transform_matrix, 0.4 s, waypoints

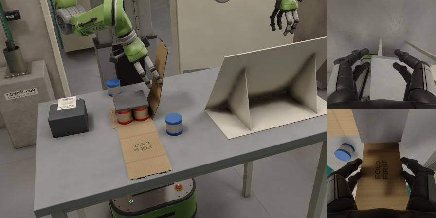R 317 -2 143, 3 38 -93, -100 7 0, 88, tips 18 -52 146, 18 52 147, -18 57 146, -18 -58 146. L 119 677 139, 0 0 -100, 100 7 0, 57, tips 19 36 146, 18 -36 146, -18 -37 146, -18 37 146. Base. Camera 1331 -252 635, -82 23 -52, 31 95 -8
right matrix: -0.060 -0.998 0.027 0.317 -0.924 0.065 0.377 -0.002 -0.378 -0.002 -0.926 0.143; gripper: 0.088; thumb: 0.018 -0.052 0.146; index: 0.018 0.052 0.147; middle: -0.018 0.057 0.146; ring: -0.018 -0.058 0.146
left matrix: -0.070 0.998 0.000 0.119 0.998 0.070 -0.002 0.677 -0.002 0.000 -1.000 0.139; gripper: 0.057; thumb: 0.019 0.036 0.146; index: 0.018 -0.036 0.146; middle: -0.018 -0.037 0.146; ring: -0.018 0.037 0.146
base: 0.000 0.000 0.000

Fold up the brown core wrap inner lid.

right matrix: -0.061 -0.998 0.025 0.317 -0.925 0.066 0.373 -0.003 -0.374 -0.001 -0.927 0.140; gripper: 0.126; thumb: 0.018 -0.091 0.134; index: 0.018 0.092 0.136; middle: -0.018 0.092 0.135; ring: -0.018 -0.092 0.136
left matrix: -0.070 0.998 0.001 0.119 0.998 0.070 -0.001 0.676 -0.001 0.001 -1.000 0.140; thumb: 0.019 0.037 0.146; index: 0.018 -0.037 0.146; middle: -0.018 -0.038 0.146; ring: -0.018 0.038 0.146
